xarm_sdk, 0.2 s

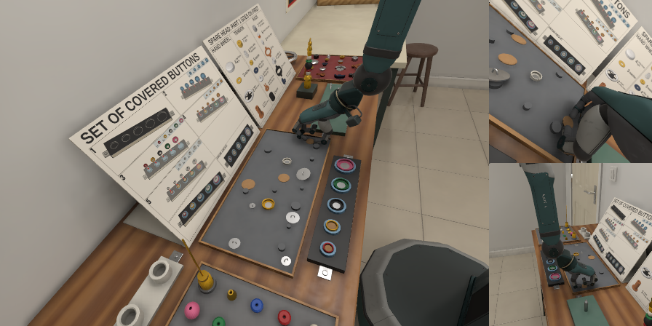R 532 128 5, 3 1 -100, 97 23 3, 9, tips 18 30 107, 18 63 108, 6 43 68. Camera 253 643 474, 55 -49 -68, -74 -67 -12
arm.set_servo_cartesian([532.4, 127.9, 4.9, 178.2, 0.0, 103.3])
arm.set_gripper_position(77)
arm.move_thumb(17.6, 29.6, 106.5)
arm.move_index(17.7, 63.1, 107.9)
arm.move_middle(6.5, 43.5, 67.6)

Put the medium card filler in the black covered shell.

arm.set_servo_cartesian([532.4, 128.1, 19.8, 178.2, -0.1, 103.4])
arm.set_gripper_position(52)
arm.move_thumb(17.4, 30.6, 105.7)
arm.move_index(18.8, 60.2, 106.4)
arm.move_middle(6.5, 44.5, 65.9)
